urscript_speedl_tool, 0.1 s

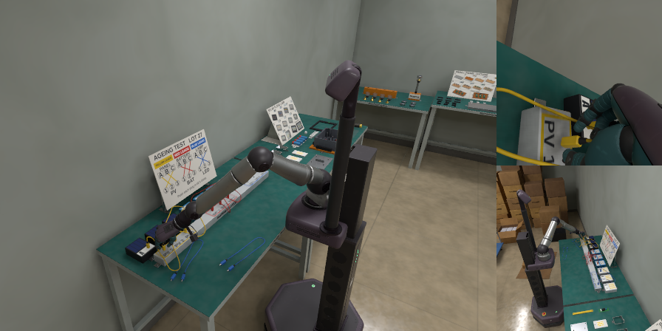R -364 972 1074, -24 92 29, -88 -9 -46, 12, tips 15 27 124, 15 66 126, 7 43 73, -10 41 63, -22 40 56. Base. Camera 1040, 0 47 88, 100 0 0

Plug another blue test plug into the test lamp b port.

speedl(in_tool([0.034, 0.009, -0.056, 0.00, 0.00, 0.00]), a=5)
rq_move(222)
set_thumb([0.000, 0.000, 0.000])
set_index([0.000, 0.000, 0.000])
set_middle([0.000, 0.000, 0.000])
set_ring([0.000, 0.000, 0.010])
set_little([0.000, 0.000, 0.000])
set_base([0.000, 0.000, 0.00])
